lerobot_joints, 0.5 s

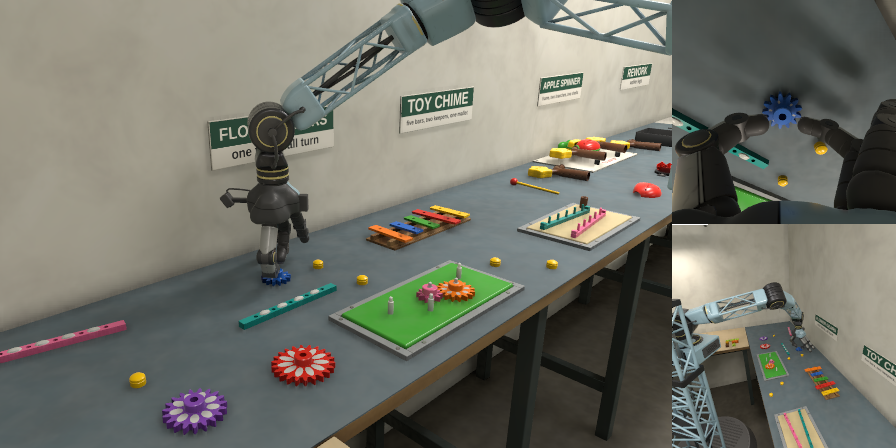R joints 65 75 49 77 116 -56 -72, 688 -490 29, -1 -3 -100, -33 -94 3, 35, tips 0 -31 157, 30 122 159, 0 28 160, -30 125 157. Torso joints 586. Base. Camera 765 534 478, -18 -93 -33, -98 19 0
{"j1.pos": 64.7, "j2.pos": 75.0, "j3.pos": 48.9, "j4.pos": 77.1, "j5.pos": 116.2, "j6.pos": -56.2, "j7.pos": -71.7, "grip.pos": 23, "thumb_x.pos": 0.0, "thumb_y.pos": -30.6, "thumb_z.pos": 157.4, "index_x.pos": 30.3, "index_y.pos": 122.4, "index_z.pos": 159.1, "middle_x.pos": 0.0, "middle_y.pos": 27.5, "middle_z.pos": 160.4, "ring_x.pos": -30.3, "ring_y.pos": 124.5, "ring_z.pos": 157.1, "t1.pos": 586.1, "forward.pos": 0.0, "left.pos": 0.0, "turn_left.pos": 0.0}

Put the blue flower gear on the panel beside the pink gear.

{"j1.pos": 64.3, "j2.pos": 76.3, "j3.pos": 48.2, "j4.pos": 76.5, "j5.pos": 115.4, "j6.pos": -55.3, "j7.pos": -71.5, "grip.pos": 15, "thumb_x.pos": 0.0, "thumb_y.pos": -25.6, "thumb_z.pos": 158.4, "index_x.pos": 30.3, "index_y.pos": 124.4, "index_z.pos": 157.0, "middle_x.pos": 0.0, "middle_y.pos": 19.8, "middle_z.pos": 159.4, "ring_x.pos": -30.3, "ring_y.pos": 124.9, "ring_z.pos": 157.3, "t1.pos": 586.1, "forward.pos": 0.0, "left.pos": 0.0, "turn_left.pos": 0.0}
